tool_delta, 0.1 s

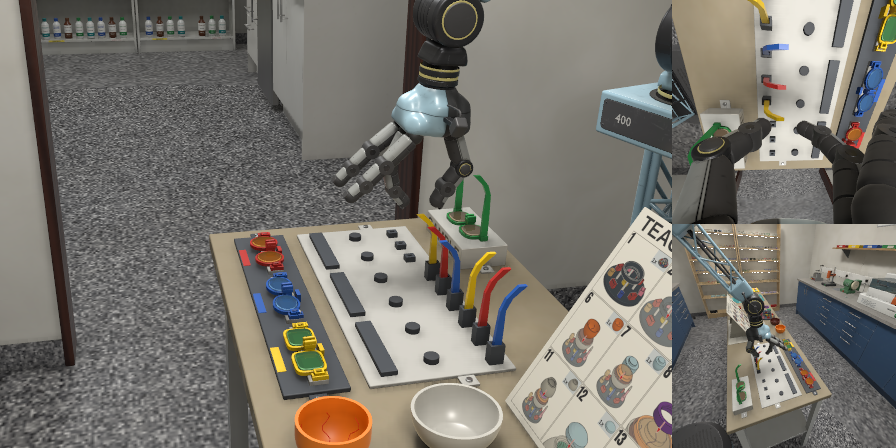R 146 479 1189, -7 100 -3, -97 -8 -24, 34, tips 0 -30 176, 30 122 159, 0 28 178, -30 125 157. Base. Camera 630, 1 41 91, 100 -3 0

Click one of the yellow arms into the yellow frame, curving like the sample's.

R499485528501500500501t500501500i500503497m500500500r500500500 B500500500
